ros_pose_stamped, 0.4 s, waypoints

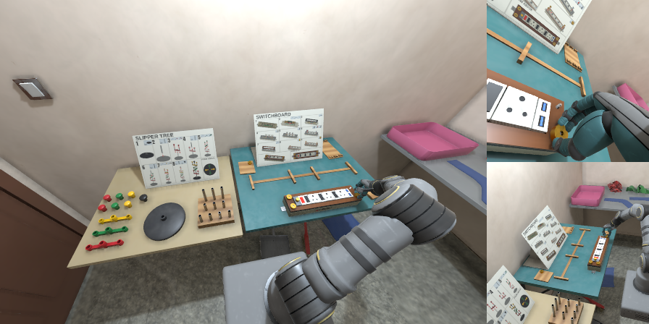R 359 -456 69, -1 1 -100, 87 -50 -1, 16, tips 12 24 104, 21 52 105, 6 54 106. Base. Head -10 44. Camera 20 143 695, 71 -12 -69, -17 -98 0
pose: {position: {x: 0.3588, y: -0.4556, z: 0.0687}, orientation: {x: -0.865, y: -0.502, z: 0.001, w: 0.005}}
gripper: {position: 0.0164}
thumb: {thumb_x: 0.0118, thumb_y: 0.0240, thumb_z: 0.1040}
index: {index_x: 0.0205, index_y: 0.0524, index_z: 0.1050}
middle: {middle_x: 0.0057, middle_y: 0.0537, middle_z: 0.1057}
base: {forward: 0.0000, left: 0.0000, turn_left: 0.000}
head: {pan: -0.174, tilt: 0.766}

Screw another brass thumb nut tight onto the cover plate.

pose: {position: {x: 0.3583, y: -0.4556, z: 0.0683}, orientation: {x: -0.953, y: -0.301, z: -0.002, w: -0.001}}
gripper: {position: 0.0018}
thumb: {thumb_x: 0.0146, thumb_y: 0.0371, thumb_z: 0.1004}
index: {index_x: 0.0193, index_y: 0.0462, index_z: 0.1031}
middle: {middle_x: 0.0049, middle_y: 0.0447, middle_z: 0.1021}
base: {forward: -0.0001, left: 0.0002, turn_left: 0.000}
